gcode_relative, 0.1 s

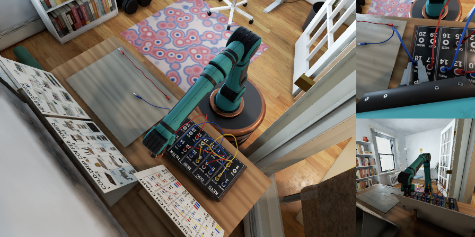R 667 -98 119, -55 -16 -82, -26 97 -1, 12. Base. Camera 1005 149 1113, -39 -23 -89, -60 79 6

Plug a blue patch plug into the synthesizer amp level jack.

G91 G1 X-0.1 Y-0.2 Z-2.5 A0.0 B0.0 C0.0 S0.2
